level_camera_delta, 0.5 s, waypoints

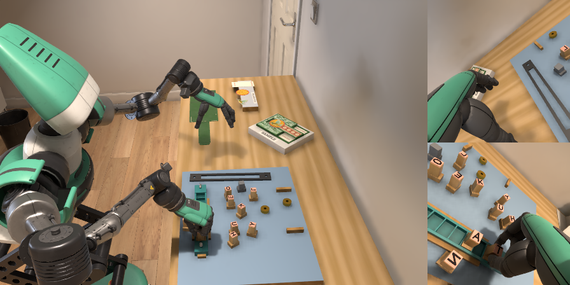R -64 837 777, 1 100 -2, 100 -1 2, 5, tips 16 32 125, 16 61 126, 7 45 63, -10 43 56, -22 42 51. L -21 711 1146, 0 100 0, -100 0 -4, 96, tips 15 12 123, 21 -106 124, 4 -106 125, -13 -107 122, -28 -104 102. Base. Camera 899, -2 56 83, 100 3 0

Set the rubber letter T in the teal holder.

R500501500500500500511t500492500i500509500m500500502r500499502l500500503 L500500500 B500500500
